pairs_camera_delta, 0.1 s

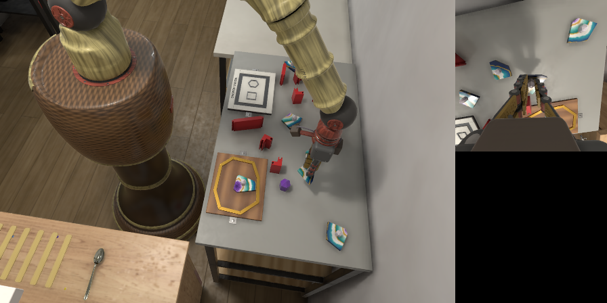R 259 53 947, 0 52 85, -29 82 -50, 15. Base. Camera 1792, 0 -51 -86

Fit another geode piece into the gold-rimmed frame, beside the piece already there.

position x=-51 y=-9 z=+4 rotation rx=+0.6 ry=-5.3 rz=-7.8 grip=-15 | base forward=+0 left=+0 turn_left=+0.0
